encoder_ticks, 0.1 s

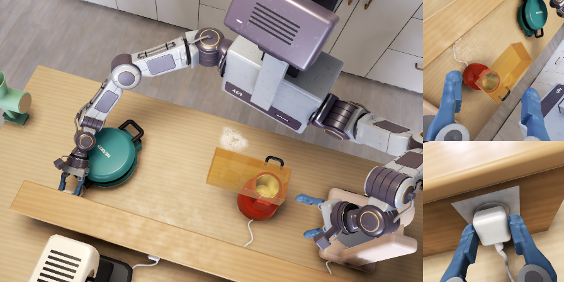R joints 86 45 29 53 -30 -3 121, 592 -396 122, 87 22 -45, 25 -97 2, 35. L joints 159 49 49 89 74 -66 101, 366 245 470, 11 -58 -81, -61 -68 40, 72. Torso joints 645. Base. Camera 677 115 1322, -38 -17 -91, -53 85 6
3028,2554,2377,2650,1706,2019,3430,35,3863,2602,2605,3056,2894,1301,3202,72,645,0,0,2048

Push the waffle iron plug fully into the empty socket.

3035,2533,2369,2629,1760,1985,3451,0,3863,2600,2603,3053,2894,1299,3199,72,644,0,0,2048
